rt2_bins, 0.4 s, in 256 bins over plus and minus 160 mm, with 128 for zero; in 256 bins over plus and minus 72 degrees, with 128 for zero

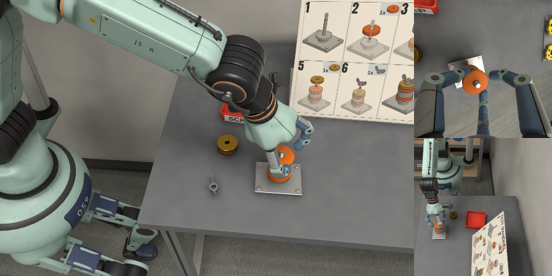R 571 23 104, 38 16 -91, 73 -65 20, 45, tips 0 -36 146, 18 11 143, -30 18 147. Base. Camera 511 -375 624, -16 62 -77, 99 14 -9

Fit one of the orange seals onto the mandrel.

0 127 129 115 128 128 128 201 128 128 128 128 128 128 128 128 128 128 128 128
